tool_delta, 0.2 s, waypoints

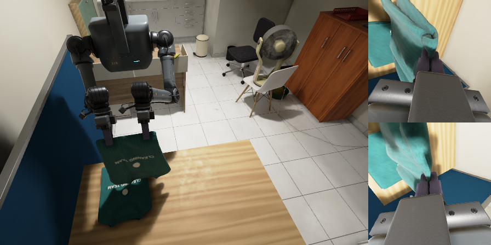R -323 644 458, 14 81 -56, 16 -58 -80, 7. L -166 644 490, 7 82 -57, 16 -57 -80, 8. Base. Camera 1838, 1 75 67, 100 -1 0

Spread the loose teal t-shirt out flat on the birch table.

R500500499500500500493 L500500500500500500493 B499501500
